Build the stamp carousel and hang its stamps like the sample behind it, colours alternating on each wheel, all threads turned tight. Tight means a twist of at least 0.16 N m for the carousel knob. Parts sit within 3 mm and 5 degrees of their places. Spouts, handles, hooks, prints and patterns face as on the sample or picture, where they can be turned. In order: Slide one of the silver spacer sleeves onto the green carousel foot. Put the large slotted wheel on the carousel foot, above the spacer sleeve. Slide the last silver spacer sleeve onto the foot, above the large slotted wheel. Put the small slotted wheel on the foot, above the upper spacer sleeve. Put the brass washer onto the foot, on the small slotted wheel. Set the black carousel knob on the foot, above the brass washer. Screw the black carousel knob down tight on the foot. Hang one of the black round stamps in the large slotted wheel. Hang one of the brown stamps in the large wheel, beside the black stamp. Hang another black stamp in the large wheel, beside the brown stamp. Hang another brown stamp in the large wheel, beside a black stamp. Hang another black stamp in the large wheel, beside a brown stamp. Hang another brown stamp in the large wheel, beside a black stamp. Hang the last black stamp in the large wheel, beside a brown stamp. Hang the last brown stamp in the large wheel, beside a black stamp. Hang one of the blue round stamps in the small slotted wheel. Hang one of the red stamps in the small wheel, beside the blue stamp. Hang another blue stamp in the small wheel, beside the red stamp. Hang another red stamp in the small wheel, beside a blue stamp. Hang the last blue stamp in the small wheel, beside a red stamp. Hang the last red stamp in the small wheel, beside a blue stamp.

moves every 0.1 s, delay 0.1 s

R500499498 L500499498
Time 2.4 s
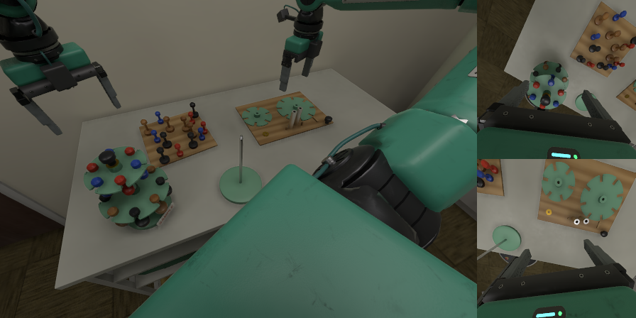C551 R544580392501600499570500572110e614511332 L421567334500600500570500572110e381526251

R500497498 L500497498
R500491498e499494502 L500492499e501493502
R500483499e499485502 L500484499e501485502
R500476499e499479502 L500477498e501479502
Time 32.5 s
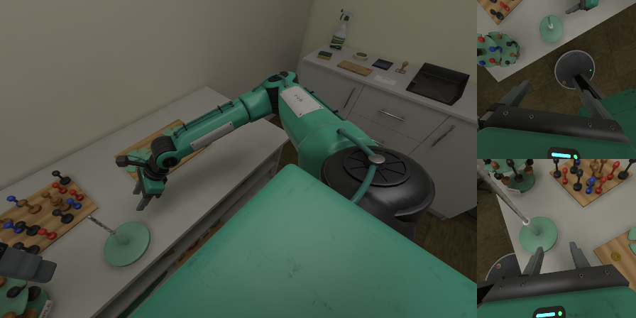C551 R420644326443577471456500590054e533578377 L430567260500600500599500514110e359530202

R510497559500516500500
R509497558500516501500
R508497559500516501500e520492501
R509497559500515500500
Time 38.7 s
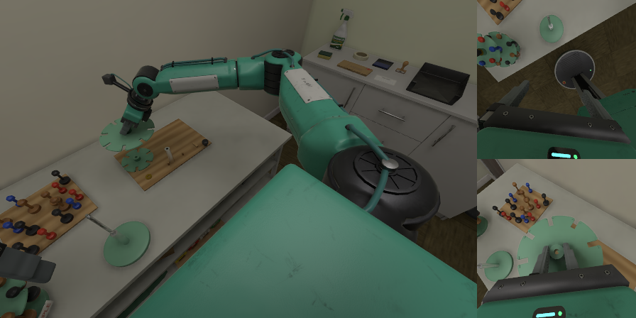C551 R403615373436577492487500599028e531564379 L430567259500600500599500514110e360529202

R504489442500488500500
R504489442500488500500e491497499
R504489442500488500500e490495499
R505489442500488500500e489495499
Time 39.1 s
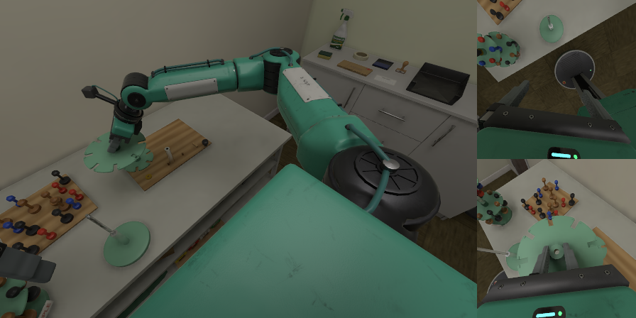C551 R404611349439577481470499596028e529563379 L430567259500600500599500514110e359530202

R505490442499488500500e486498498
R505490442499488500500e483499497
R505489442500488500500e479496496
R505489443500488500500e479497496
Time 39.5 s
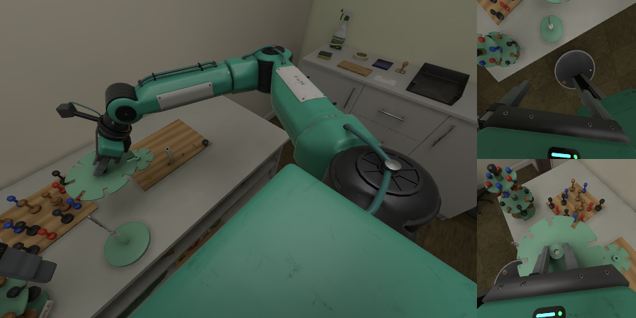C551 R406607325443577471454500589028e524562378 L430567259500600500599500514110e359530202

R505489445500489501500e478497495
R505491451500490501500
R504494459500492500500
R503499471500494500500
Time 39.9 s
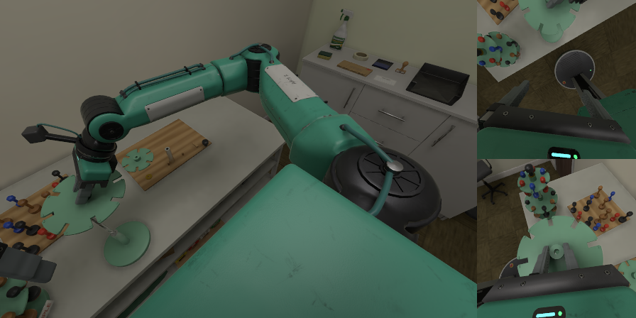C551 R408604304448577463441499581028e515560376 L430567260500600500599500514110e360530202

R503506481500496500500
R502510490
R502510497499499500500
R501506500
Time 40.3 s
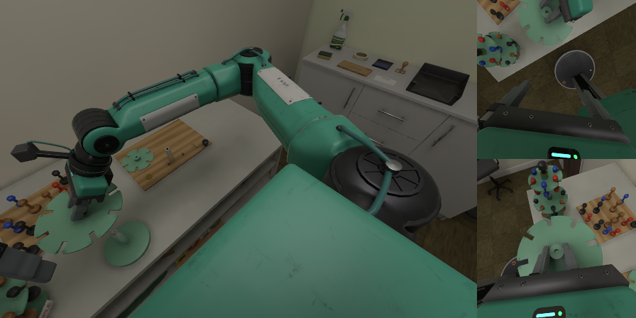C551 R408606297450577460437500578028e510562375 L430567260500600500599500514110e360530202

hold
hold
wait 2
R502498500
hold
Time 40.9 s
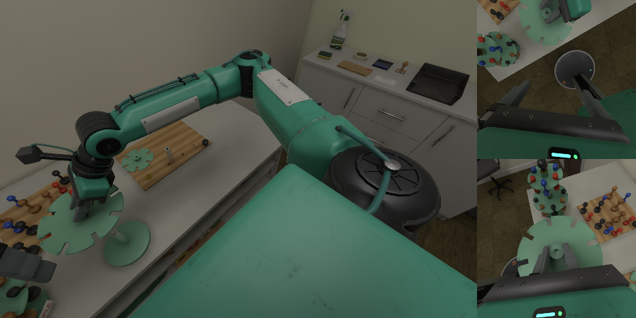C551 R408608297450577460437500578028e510563375 L430567259500600500599500514110e360530202

R502498500
hold
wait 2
R502503500
R503508501
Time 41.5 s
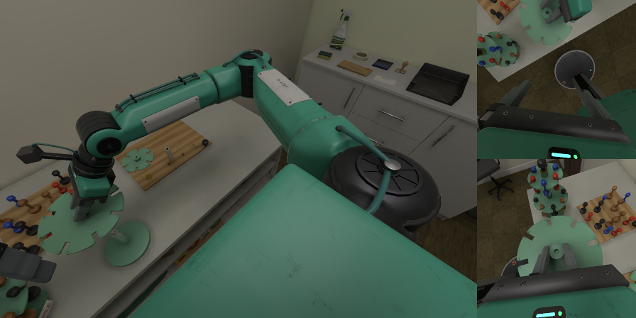C551 R408608297450577460437500578028e510563375 L430567259500600500599500514110e360530202

R502511501
R502511500
R502513499
R501515499e499506499
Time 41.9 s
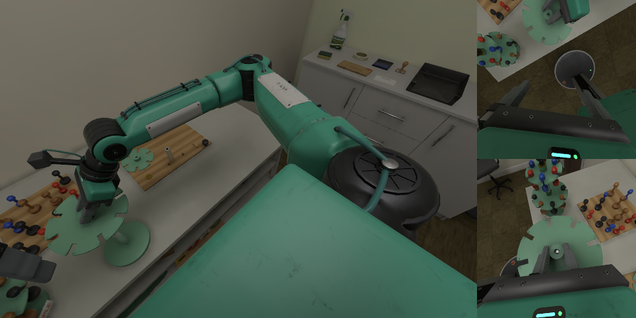C551 R409613297450576459437500578028e511566375 L430567260500600500599500514110e360530202

R502525500e498509498
R502532500
R502537500
R502539500
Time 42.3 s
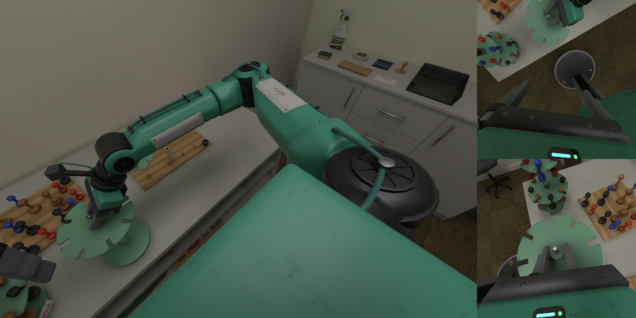C551 R409624297450576459437500578028e511570374 L430567260500600500599500514110e360530202

R502536500
R502531500
R502523500
R502516500
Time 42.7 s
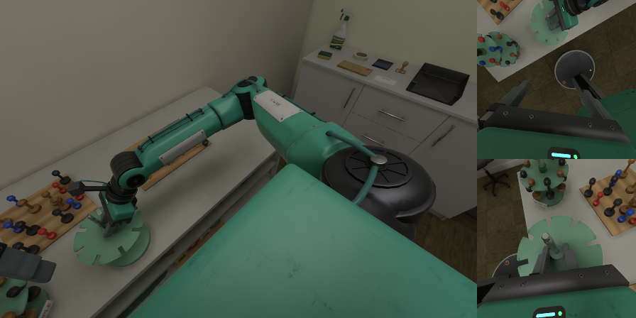C551 R409639297450576459437500578028e511579372 L430567260500600500599500514110e360530202

R502510500
R502507500e498501499
R502503500
hold
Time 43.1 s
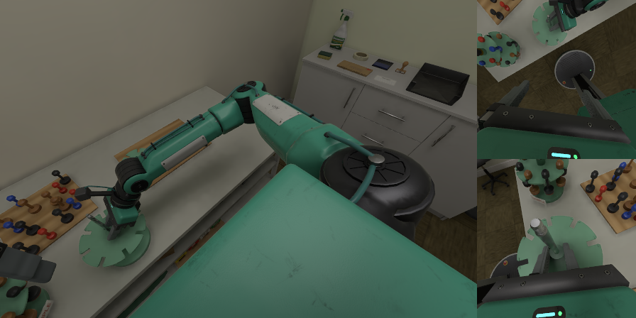C551 R409643297450576459437500578028e511582371 L430567260500600500599500514110e360530202

hold
R502501500501500500522
hold
hold
hold
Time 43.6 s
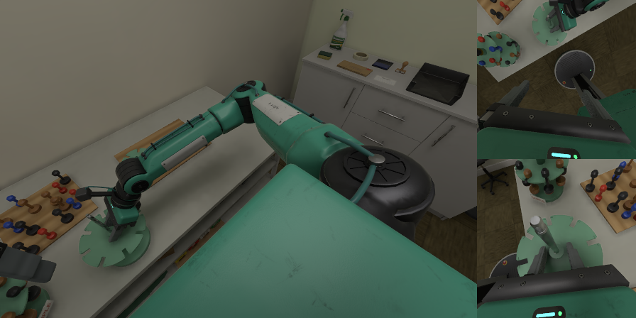C551 R409644298450577460437500578050e511582372 L430567260500600500599500514110e359530202

R502498499
R506491503
R511484508500500500496
R517477515500501500500
